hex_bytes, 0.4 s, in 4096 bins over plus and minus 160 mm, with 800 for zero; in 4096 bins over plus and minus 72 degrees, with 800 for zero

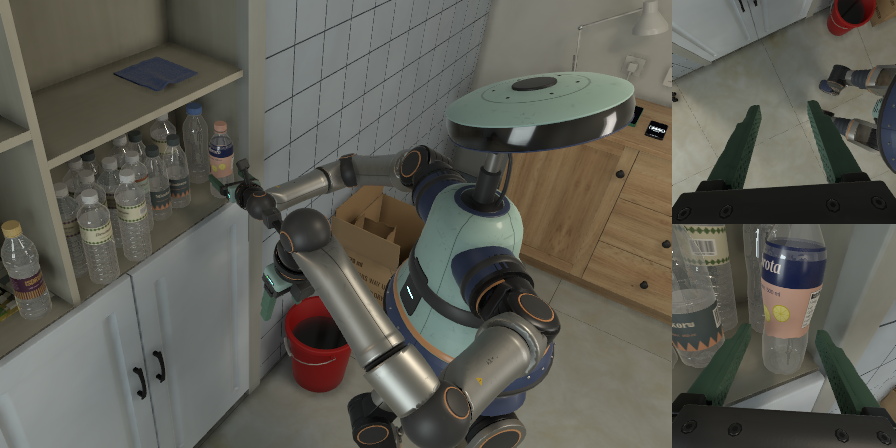R -212 901 1345, -48 23 85, 87 1 49, 70. L -27 722 708, -13 94 32, 79 -9 60, 50. Camera 988, 5 61 79, 100 -9 0

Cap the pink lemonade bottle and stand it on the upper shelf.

8438069797F87F78132047FF800800800800800600
